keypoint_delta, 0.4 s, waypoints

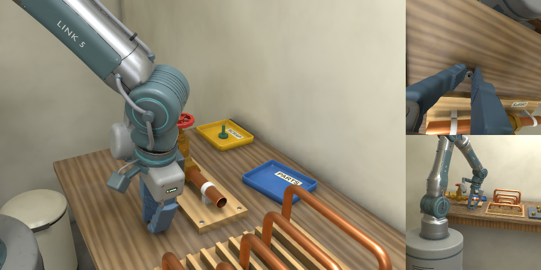R -87 445 548, -11 97 19, -48 -22 85, 16. Camera 458, 0 46 89, 100 0 0

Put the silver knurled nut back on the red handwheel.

R494446513506499499505510457
